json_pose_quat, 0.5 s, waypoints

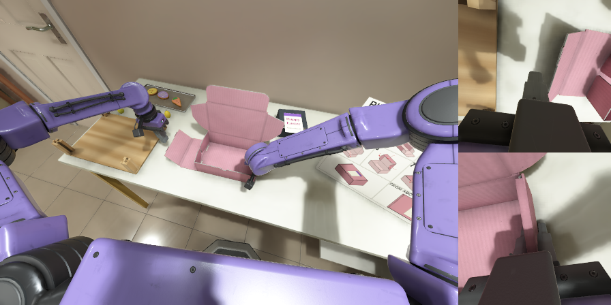R 481 -63 24, 48 -7 -87, -14 -99 0, 13. L 519 329 66, -2 -13 -99, -14 -98 14, 0. Base. Head 7 56. Camera 119 9 618, 55 7 -83, 12 -99 0
{"right": {"position": [0.481, -0.063, 0.024], "rotation": [0.018, 0.966, -0.065, 0.250], "gripper": 0.013}, "left": {"position": [0.519, 0.329, 0.066], "rotation": [0.068, 0.995, -0.068, -0.004], "gripper": 0.000}, "base": [0.000, 0.000, 0.000], "head": [0.125, 0.984]}

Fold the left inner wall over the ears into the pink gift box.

{"right": {"position": [0.482, -0.063, 0.019], "rotation": [0.020, 0.964, -0.066, 0.257], "gripper": 0.006}, "left": {"position": [0.516, 0.299, 0.032], "rotation": [0.181, 0.981, -0.066, -0.011]}}
